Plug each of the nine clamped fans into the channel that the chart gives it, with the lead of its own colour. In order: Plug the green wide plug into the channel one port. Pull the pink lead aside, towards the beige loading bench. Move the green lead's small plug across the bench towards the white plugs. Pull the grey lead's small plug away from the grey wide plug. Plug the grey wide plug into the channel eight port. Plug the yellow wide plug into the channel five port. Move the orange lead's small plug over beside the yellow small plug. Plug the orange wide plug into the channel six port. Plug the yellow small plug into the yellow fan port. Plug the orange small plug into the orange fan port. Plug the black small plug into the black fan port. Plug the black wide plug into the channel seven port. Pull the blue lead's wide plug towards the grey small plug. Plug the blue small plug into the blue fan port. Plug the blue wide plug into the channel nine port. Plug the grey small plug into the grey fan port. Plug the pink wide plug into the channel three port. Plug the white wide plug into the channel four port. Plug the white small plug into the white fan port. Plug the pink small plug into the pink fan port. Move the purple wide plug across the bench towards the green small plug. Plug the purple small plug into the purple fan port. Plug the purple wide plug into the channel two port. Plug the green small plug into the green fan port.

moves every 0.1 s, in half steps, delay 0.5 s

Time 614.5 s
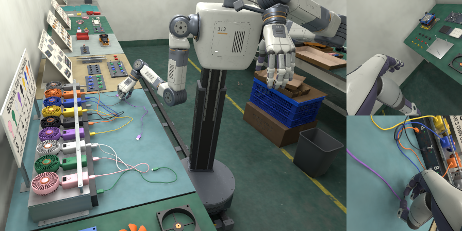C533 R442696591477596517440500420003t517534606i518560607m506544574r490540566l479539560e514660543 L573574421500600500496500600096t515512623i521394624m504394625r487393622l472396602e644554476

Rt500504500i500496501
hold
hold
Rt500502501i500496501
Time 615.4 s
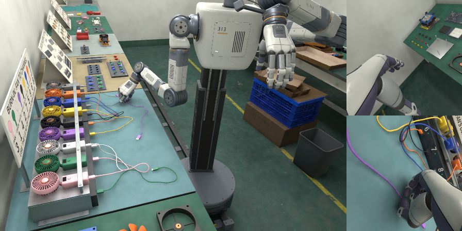C533 R442699589477596516441500419000t517538606i518558607m506544574r490540566l479539560e515659542 L573574420500600500496500600096t515512623i521394624m504394625r487393622l472396602e645554476

Rt500502499i500498499
Rt501506498i501496498m500500497r500500498l500500498
Rt501509496i501493496r500500497
Rm500500497r500500497l501500497
Rm500500497r500500497l501501497
Ri501495499m500500497r500500497
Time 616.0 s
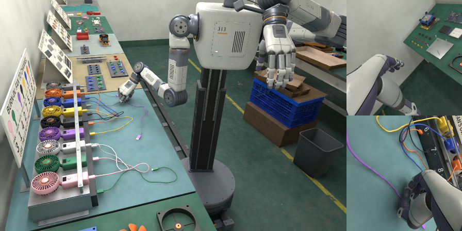C533 R442698589477596516441499419000t517535606i519556608m506544574r490540566l479539560e515659542 L573574420500600500496500600096t515512623i521394624m504394625r487393622l472396602e644554476

Rm500500497r500500497l500500498
Rm500500497r500500497l500500498
Rt501504498i501494498m500500497l500500498
R508494497m500500497r500501497l500501498
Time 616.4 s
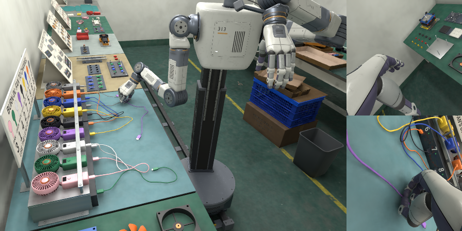C533 R442699589477596516441500419000t518541604i519554605m506544571r490540563l479539557e515659542 L573574421500600500496500600096t515512623i521394624m504394625r487393622l472396602e644554476

R513480490501498498500m500500497l500501498e498498484
R516466483500488500500e497498486
R517462477500478500500t500503499i500497499m500501498r499501499l500501499e491498492
R517462475500474500500t500502499i500498500m500501499e497500501
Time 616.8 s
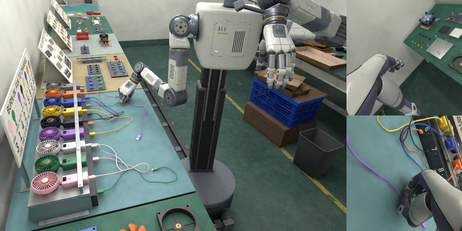C533 R442699589477596516441500419000t518541605i519554606m506544567r490540560l479540554e515659542 L573574421500600500496500600096t515512623i521394624m504394625r487393622l472396602e644554476

R516462472500474500500m500501501r500501500e501500503
R517460470500474500500r500501500e507500505
R515460470500476500500t500504498i500497498m500500501e498500499
R515460470498478499500i500497499e495500496
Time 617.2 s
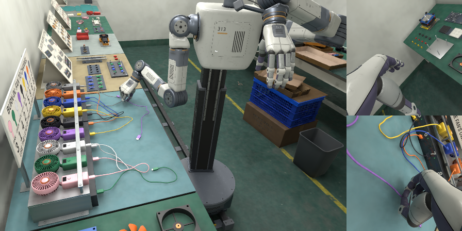C533 R445694586476596515446500416000t518540606i519553607m507544563r490541557l478541552e515659540 L573574421500600500496500600096t515512623i521394624m504394625r487393622l472396602e644554476

R514462469498478499500e509502508
R514464469498478499500t501505498i501496498e530502531
R514466473500482500500m500500499r500501499e544504545
R510476482500488500500e532502536
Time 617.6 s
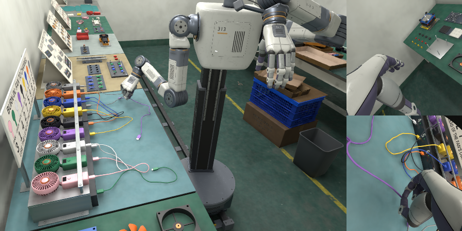C533 R448687581474596512460500408000t518540606i519553607m507545564r490542557l478541551e515659540 L573573421500600500496500600096t515512623i521394624m504394625r487393622l472396602e644554476

Rt501506496i501495497e515500520
Rt500506497
R498502499498500499500t500503498i500497499
Rm500500501
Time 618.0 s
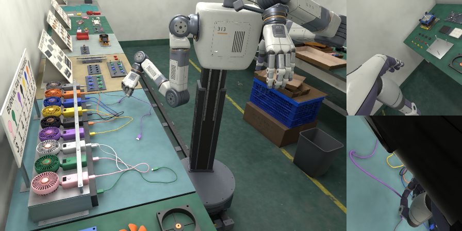C533 R451680575473596508473500404000t518540606i519553607m507545564r490542557l478541551e517659541 L573574420500600500496500600096t515512623i521394624m504394625r487393622l472396602e644554476

Rr500499501l500500501
hold
Rt500504498m500500501
Rr500500501
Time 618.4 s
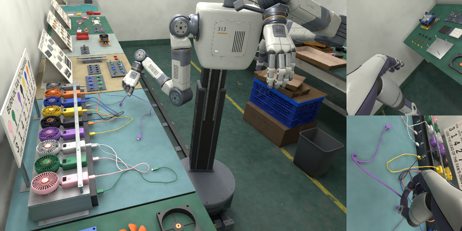C533 R451678574473596507477500403000t518540606i519553607m507545563r490543556l478541551e522659546 L573574421500600500496500600096t515512623i521394624m504394625r487393622l472396602e644554476

hold
Rm500500501
hold
hold
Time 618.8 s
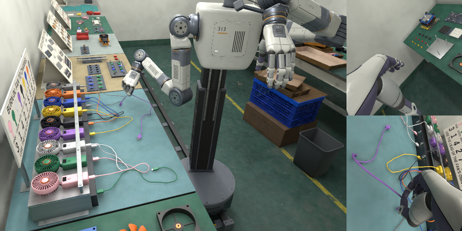C533 R451678574473596506477500403000t518540606i519552608m507545564r490542557l478541552e522660546 L573574421500600500496500600096t515512623i521394624m504394625r487393622l472396602e644554476

hold
hold
hold
hold
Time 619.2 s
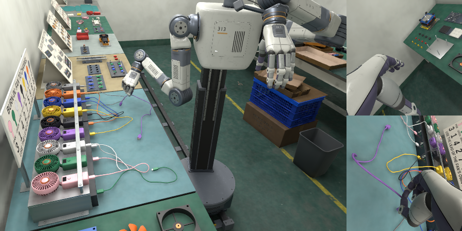C533 R451678574473596506477500403000t518540607i519552608m507545565r490542558l478541552e522660546 L573574421500600500496500600096t515512623i521394624m504394625r487393622l472396602e644554476

hold
hold
hold
hold
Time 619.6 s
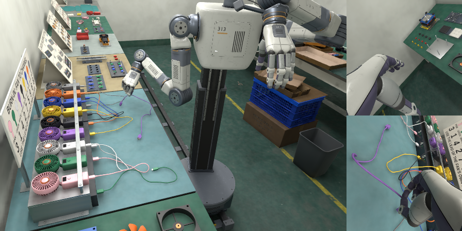C533 R451678574473596506477500403000t518540607i519552608m507545565r490542558l478541552e522660546 L573574421500600500496500600096t515512623i521394624m504394625r487393622l472396602e644554476

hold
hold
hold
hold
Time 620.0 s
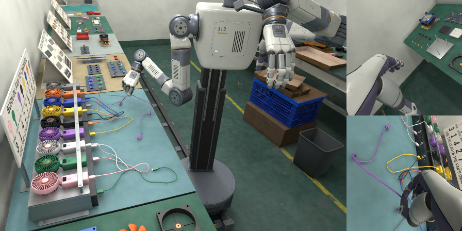C533 R451678574473596506477500403000t518540607i519552608m507545565r490542558l478541552e522660546 L573574421500600500496500600096t515512623i521394624m504394625r487393622l472396602e644554476

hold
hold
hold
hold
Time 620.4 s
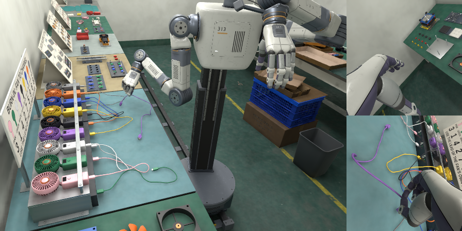C533 R451678574473596506477500403000t518540607i519552608m507545565r490542558l478541552e522660546 L573574421500600500496500600096t515512623i521394624m504394625r487393622l472396602e644554476

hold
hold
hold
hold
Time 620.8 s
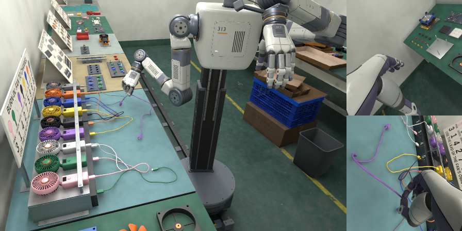C533 R451678574473596506477500403000t518540607i519552608m507545565r490542558l478541552e522660546 L573574421500600500496500600096t515512623i521394624m504394625r487393622l472396602e644554476

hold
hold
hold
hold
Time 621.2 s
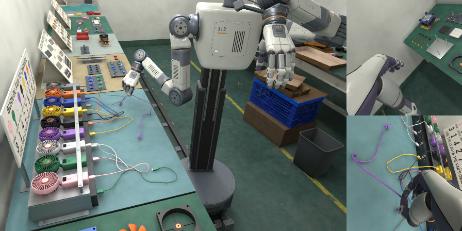C533 R451678574473596506477500403000t518540607i519552608m507545565r490542558l478541552e522660546 L573574421500600500496500600096t515512623i521394624m504394625r487393622l472396602e644554476

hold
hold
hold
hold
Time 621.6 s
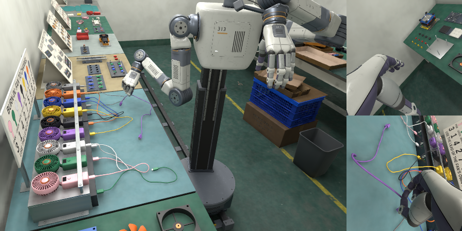C533 R451678574473596506477500403000t518540607i519552608m507545565r490542558l478541552e522660546 L573574421500600500496500600096t515512623i521394624m504394625r487393622l472396602e644554476

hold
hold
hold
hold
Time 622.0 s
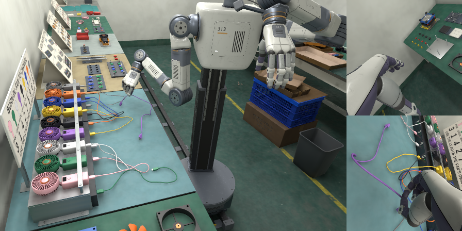C533 R451678574473596506477500403000t518540607i519552608m507545565r490542558l478541552e522660546 L573574421500600500496500600096t515512623i521394624m504394625r487393622l472396602e644554476

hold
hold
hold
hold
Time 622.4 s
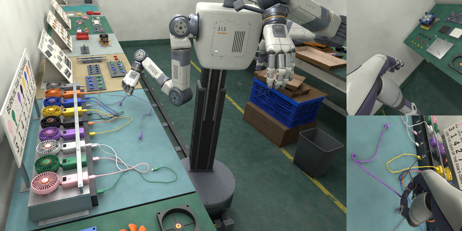C533 R451678574473596506477500403000t518540607i519552608m507545565r490542558l478541552e522660546 L573574421500600500496500600096t515512623i521394624m504394625r487393622l472396602e644554476

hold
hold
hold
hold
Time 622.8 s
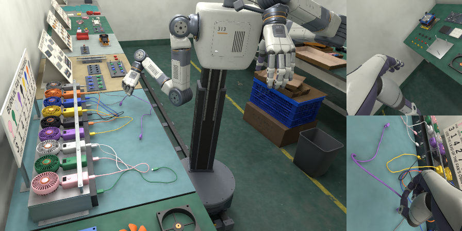C533 R451678574473596506477500403000t518540607i519552608m507545565r490542558l478541552e522660546 L573574421500600500496500600096t515512623i521394624m504394625r487393622l472396602e644554476

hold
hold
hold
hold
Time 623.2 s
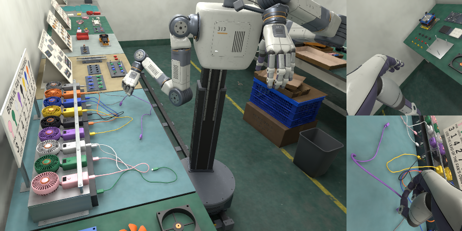C533 R451678574473596506477500403000t518540607i519552608m507545565r490542558l478541552e522660546 L573574421500600500496500600096t515512623i521394624m504394625r487393622l472396602e644554476

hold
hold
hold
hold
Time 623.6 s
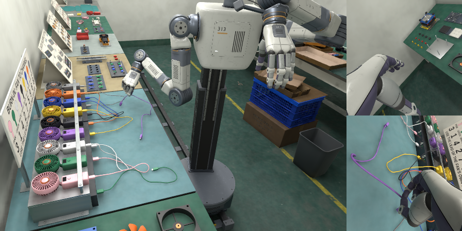C533 R451678574473596506477500403000t518540607i519552608m507545565r490542558l478541552e522660546 L573574421500600500496500600096t515512623i521394624m504394625r487393622l472396602e644554476

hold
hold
R500486485500486500500e517500531
R504472467500472500500e532500562
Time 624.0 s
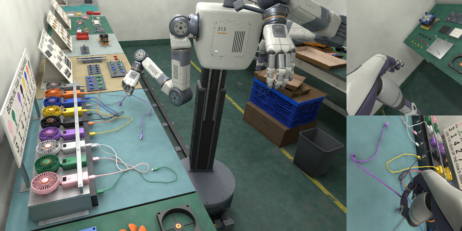C533 R451678574473596506477500403000t518540607i519552608m507545565r490542558l478541552e522660546 L573574421500600500496500600096t515512623i521394624m504394625r487393622l472396602e644554476

R506464452500462500500e536496583
R508464447500460500500i501496498e525494583
R507468444500458500500t501505497i501495497m500500499r500500499e513492575
R507472440498458499500t501506497m500500498r500501498l501500499e501492568
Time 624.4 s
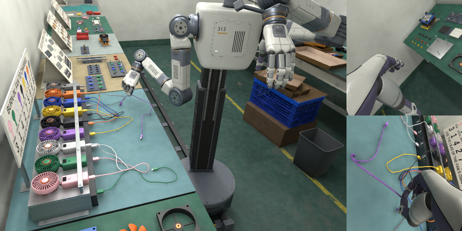C533 R451678573473596506477500403000t518540607i519552608m507545565r490542558l478541552e522660546 L573574421500600500496500600096t515512623i521394624m504394625r487393622l472396602e644554476

R507478433498458499500t500507496i501494496e491492555
R505482428498458499500t501508495i502493496e483494545
R506486422497460501500e476496531
R506490417497464501500e471498516
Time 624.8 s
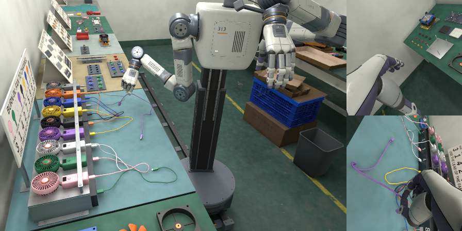C533 R452671564472596501501501400000t518540607i519552608m507545565r490542558l478541552e527659559 L573574421500600500496500600096t515512623i521394624m504394625r487393622l472396602e644554476

R503494414498470499500e471500507
R501498413500476500500t499507496i498494496e469498515
R500504415t499508496e475496522
R500506415t499508495i499493495e478496525
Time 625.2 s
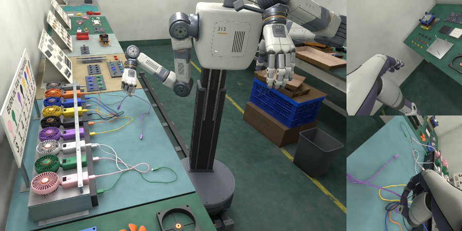C533 R454667551474596493529501404000t519540607i521552608m507545563r490543556l479541551e526658570 L573574421500600500496500600096t515512623i521394624m504394625r487393622l472396602e644554476

R496508413498502499500t500508495e475494522
R495512417498504499500e470494520
R494524419497506501500e472494520
R495536426497508501500e478494521
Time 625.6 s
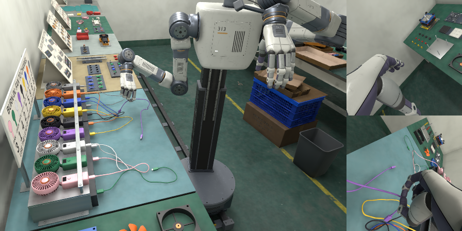C533 R454666534476596488547501412000t519540607i521552608m507545563r490543556l479541551e520657573 L573574421500600500496500600096t515512623i521394624m504394625r487393622l472396602e644554476

R496548444497510501500e488492523
R497552466497510501500e498490525
R505548489e505486535
R512542503e507482544
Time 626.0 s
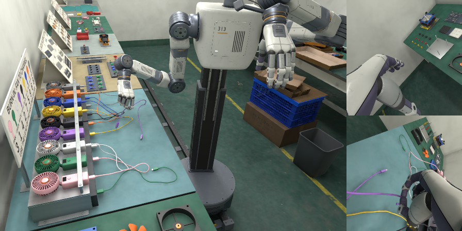C533 R454668518476596488546501411000t520540607i522552608m507545563r490543556l479541551e515656578 L573574421500600500496500600096t515512623i521394624m504394625r487393622l472396602e644554476

R518536508500502500500e505480548
R518536510t499506497i498495497m500501499e503478547
R518536510t498504498i497497498e502476545
R518538510m500500501e501476544
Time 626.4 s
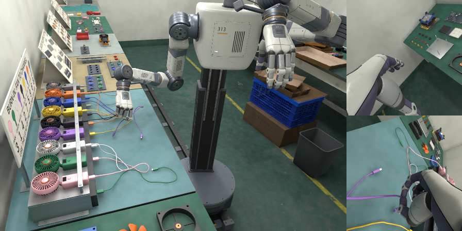C533 R453677508475596489541500409000t520540607i522552608m507545563r490543556l479541551e511655582 L573574421500600500496500600096t515512623i521394624m504394625r487393622l472396602e644554476

R518536510m500499502r500499501l500500501e498476540
R518536510e495478537
R518536510e493476536
R516538507m500500501e489476535
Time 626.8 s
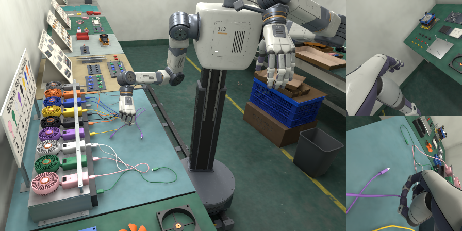C533 R456684510475596489540500408000t519540607i521552608m507545563r490543556l479541551e512651590 L573573421500600500496500600096t515512623i521394624m504394625r487393622l472396602e644554476

R515536506e484476532
R513532506e482480527
R507520505e488486519
hold
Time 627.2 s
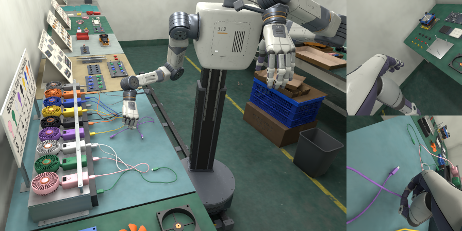C533 R460691512475596489540500408000t518541607i519553608m507544564r490542557l478541552e512647598 L573574421500600500496500600096t515512623i521394624m504394625r487393622l472396602e644554476

R500502500
hold
hold
hold
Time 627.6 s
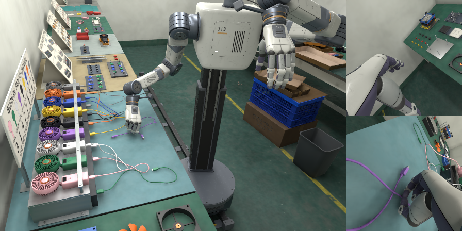C533 R463698513475596489540500408000t518541607i519553608m507544565r490542557l478541552e509642604 L573574421500600500496500600096t515512623i521394624m504394625r487393622l472396602e645554476

hold
hold
hold
hold
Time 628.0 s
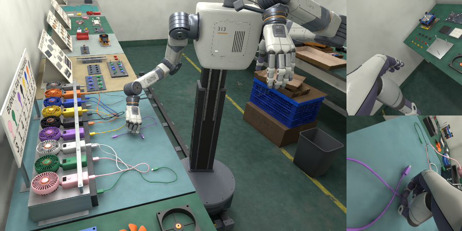C533 R463698513475596489540500408000t518541607i519553608m507544565r490542557l478541552e508642605 L573574421500600500496500600096t515512623i521394624m504394625r487393622l472396602e644554476

hold
hold
hold
hold
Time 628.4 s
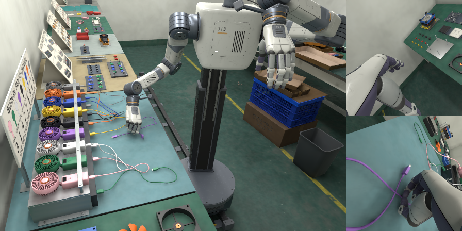C533 R463698513475596489540500408000t518541607i519553608m507544565r490542557l478541552e508642605 L573574421500600500496500600096t515512623i521394624m504394625r487393622l472396602e644554476

hold
hold
R500498500r500500501e493496506
R500496500t500499499i500501499m500500502r500499502l500500501e487492510
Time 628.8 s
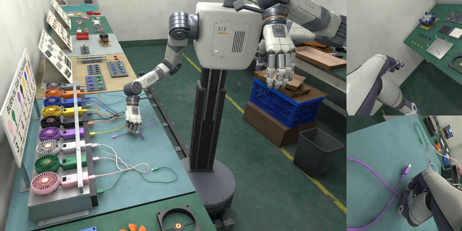C533 R463698513475596489540500408000t518541607i519553608m507544565r490542557l478541552e508642605 L573574421500600500496500600096t515512623i521394624m504394625r487393622l472396602e644554476

Rt500492501i499508500m500500504r500499504l501497503e487492510
Rt500489501i499511500m500498506r500497505l501498506
Ri499510500
Rt500495500m500499504r500499503l500500504
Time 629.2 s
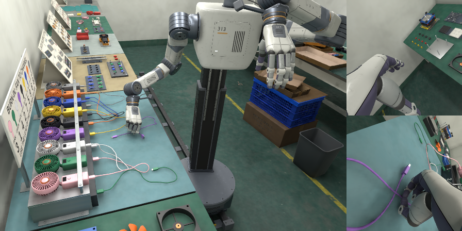C533 R463698513475596489540500408000t518541607i519553608m507544565r490542558l478541552e508641605 L573574421500600500496500600096t515512623i521394624m504394625r487393622l472396602e644554476

Rt500498499m499501504
hold
R498494499t500499499i500501500r500501501
R491470496t500499500e465480515
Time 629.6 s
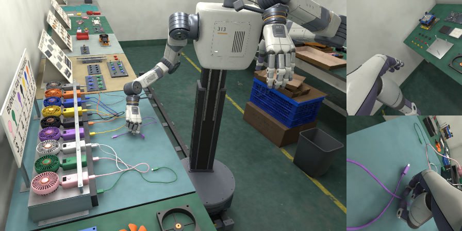C533 R463698513475596489540500408005t518532607i518562608m507543570r490540562l479539557e506641606 L573574421500600500496500600096t515512623i521394624m504394625r487393622l472396602e644554476

R480446491r500501501e427460527
R458434482498498504500e407458518
R441438474e427484492
R437450470496500505500e449504476
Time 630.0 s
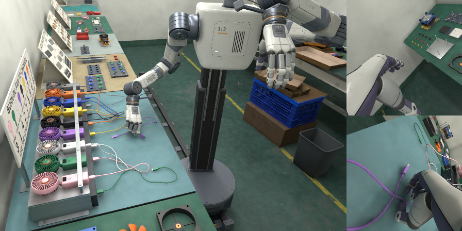C533 R463698513475596489540500408010t517529606i518565607m506543574r490539565l479539559e506640606 L573574421500600500496500600096t515512623i521394624m504394625r487393622l472396602e644554476

R446464474e461508474
R468480484
hold
hold
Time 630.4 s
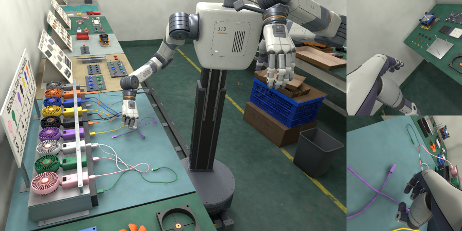C533 R457688511474596489541500409011t518528606i518566608m506543575r491540566l479539560e495635610 L573574421500600500496500600096t515512623i521394624m504394625r487393622l472396602e644554476

hold
hold
hold
hold
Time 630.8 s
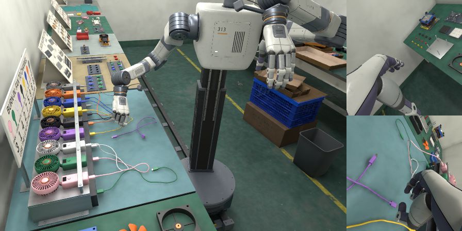C533 R448682506472595487541500409011t518528606i518566608m506543575r491540566l479539560e487635605 L573574420500600500496500600096t515512623i521394624m504394625r487393622l472396602e644554476

hold
hold
hold
hold
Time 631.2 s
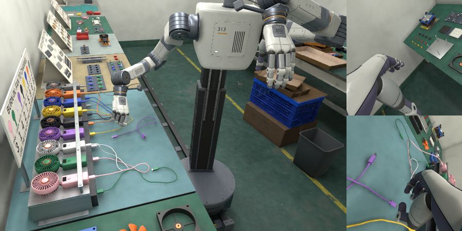C533 R448682506472595487540500409011t518528606i518566608m506543575r491540566l479539560e487636605 L573574421500600500496500600096t515512623i521394624m504394625r487393622l472396602e644554476

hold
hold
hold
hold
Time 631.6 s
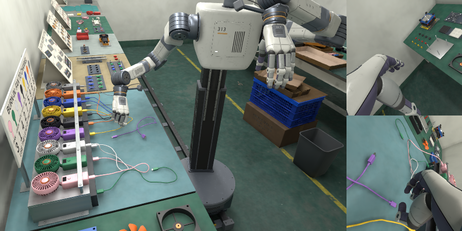C533 R448682506472595487540500409011t518528606i518566608m506543575r491540566l479539560e487636605 L573574421500600500496500600096t515512623i521394624m504394625r487393622l472396602e644554476

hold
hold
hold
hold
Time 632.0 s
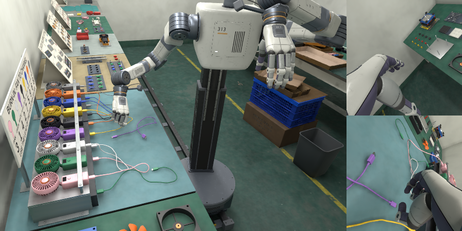C533 R448682506472595487540500409011t518528606i518566608m506543575r491540566l479539560e487636605 L573574421500600500496500600096t515512623i521394624m504394625r487393622l472396602e644554476

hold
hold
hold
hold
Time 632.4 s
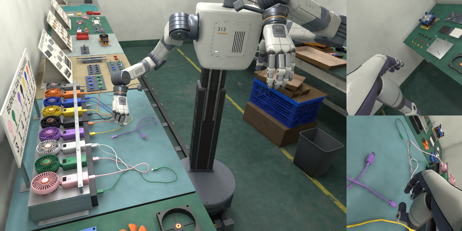C533 R448682506472595487540500409011t518528606i518566608m506543575r491540566l479539560e487636605 L573574421500600500496500600096t515512623i521394624m504394625r487393622l472396602e644554476

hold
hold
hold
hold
